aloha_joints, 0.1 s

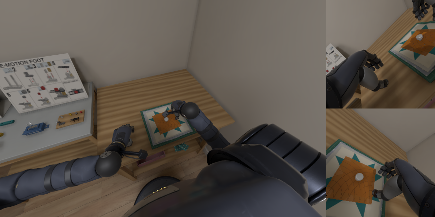R joints -7 25 -3 134 3 -85 32, 435 -289 862, 10 -3 -99, 95 -28 11, 50, tips 15 15 125, 21 79 126, 4 80 125, -13 79 121, -28 82 110. L joints 61 31 -100 132 1 -81 84, 404 -5 882, 27 -12 -95, -87 40 -30, 40, tips 15 -19 125, 21 -75 125, 4 -74 125, -13 -75 122, -27 -77 110. Torso joints 698. Base. Camera 117 -36 1404, 55 -30 -78, -47 -88 0
[1.060, 0.543, -1.744, 2.310, 0.011, -1.413, 1.471, 0.42, 0.015, -0.019, 0.125, 0.021, -0.075, 0.125, 0.004, -0.074, 0.125, -0.013, -0.075, 0.122, -0.027, -0.077, 0.110, -0.123, 0.434, -0.051, 2.335, 0.058, -1.491, 0.564, 0.52, 0.015, 0.015, 0.125, 0.021, 0.079, 0.126, 0.004, 0.080, 0.125, -0.013, 0.079, 0.121, -0.028, 0.082, 0.110, 0.698, 0.000, 0.000, 0.000]

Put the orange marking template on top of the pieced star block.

[1.060, 0.543, -1.744, 2.310, 0.011, -1.413, 1.471, 0.42, 0.015, -0.019, 0.125, 0.021, -0.075, 0.125, 0.004, -0.074, 0.125, -0.013, -0.075, 0.121, -0.027, -0.077, 0.109, -0.332, 0.541, 0.161, 2.401, 0.243, -1.299, 0.495, 0.52, 0.015, 0.014, 0.125, 0.021, 0.080, 0.126, 0.004, 0.080, 0.125, -0.013, 0.080, 0.121, -0.028, 0.082, 0.110, 0.698, 0.000, 0.000, 0.000]
